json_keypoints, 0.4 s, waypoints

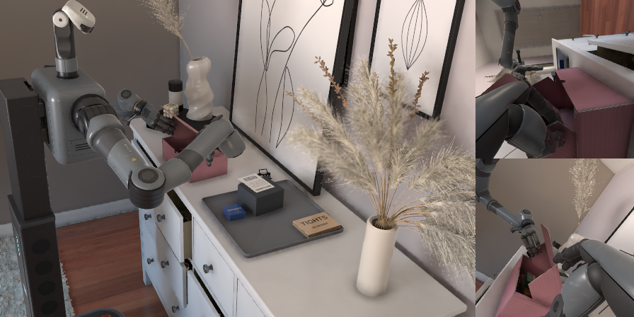R 484 -185 1132, 5 57 -82, 19 80 56, 96, tips 17 -11 122, 29 105 124, 6 105 125, -18 105 121. L 496 126 1077, 79 -32 -53, 27 95 -16, 0, tips 17 -36 122, 24 -51 125, 6 -53 124, -14 -61 120. Base. Camera -302 -1630 1922, 48 75 -45, 85 -53 3
{"right": {"points": [477.9, -253.2, 1230.6, 473.3, -232.0, 1099.0, 494.8, -138.6, 1164.5], "thumb": [16.6, -11.2, 122.4], "index": [28.9, 104.8, 123.9], "middle": [5.6, 104.7, 124.6], "ring": [-17.8, 104.9, 120.8]}, "left": {"points": [401.3, 163.7, 1139.8, 498.6, 135.3, 1074.9, 493.2, 116.3, 1078.2], "thumb": [16.8, -36.5, 122.3], "index": [23.8, -51.1, 124.6], "middle": [5.6, -53.0, 123.7], "ring": [-13.8, -60.8, 120.5]}, "base": [0.0, 0.0, 0.000]}

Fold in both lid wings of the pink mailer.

{"right": {"points": [550.4, -251.7, 1249.9, 491.0, -220.2, 1134.8, 553.6, -135.9, 1184.1], "thumb": [16.7, -11.2, 122.7], "index": [28.4, 104.1, 124.1], "middle": [5.6, 104.9, 124.6], "ring": [-18.3, 105.1, 120.8]}, "left": {"points": [402.8, 164.5, 1140.2, 499.3, 135.7, 1074.1, 493.9, 116.7, 1077.5], "thumb": [20.3, -44.6, 120.2], "index": [22.8, -41.3, 120.7], "middle": [5.6, -52.2, 122.3], "ring": [-14.0, -60.6, 120.4]}, "base": [0.0, 0.0, 0.001]}
